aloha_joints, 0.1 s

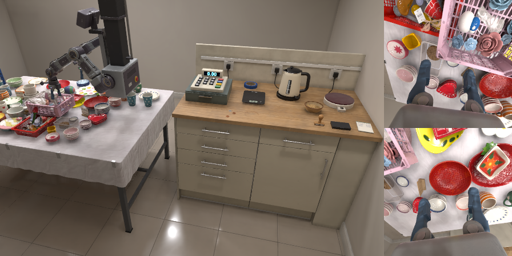R joints 154 2 42 101 34 -55 10, 362 -64 271, 0 0 -100, 0 -100 0, 72. L joints 147 -6 -1 95 1 -52 0, 437 222 215, 0 11 -99, -2 -99 -11, 62. Torso joints 424. Base. Camera -960 1814 1084, 19 -83 -52, -97 -22 0
[2.565, -0.104, -0.017, 1.661, 0.026, -0.906, 0.000, 0.86, 2.688, 0.033, 0.742, 1.764, 0.596, -0.966, 0.171, 1.00, 0.424, 0.000, 0.000, 0.000]

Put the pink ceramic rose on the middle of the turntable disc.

[2.444, -0.266, 0.080, 1.435, 0.088, -1.018, 0.118, 0.86, 2.688, 0.034, 0.742, 1.765, 0.596, -0.966, 0.171, 1.00, 0.424, 0.000, 0.000, 0.000]
